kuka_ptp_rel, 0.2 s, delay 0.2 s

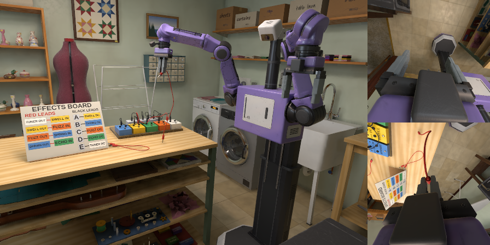R joints 157 -8 -48 68 70 -121 153, 475 -420 1333, 11 5 -99, -49 87 -1, 12. L joints 170 -20 -47 93 59 -115 -7, 383 394 1304, 0 0 -100, 0 -100 0, 94. Torso joints 775. Base. Camera 1085 864 1413, -50 -83 -26, -86 50 3

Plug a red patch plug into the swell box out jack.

R: PTP_REL {A1 -3.91, A2 -0.74, A3 -1.33, A4 4.32, A5 -1.97, A6 6.47, A7 -8.77}
R: GRIP(0.2)
L: PTP_REL {A1 0.03, A2 -0.04, A3 0.04, A4 -0.04, A5 0.04, A6 -0.08, A7 0.10}
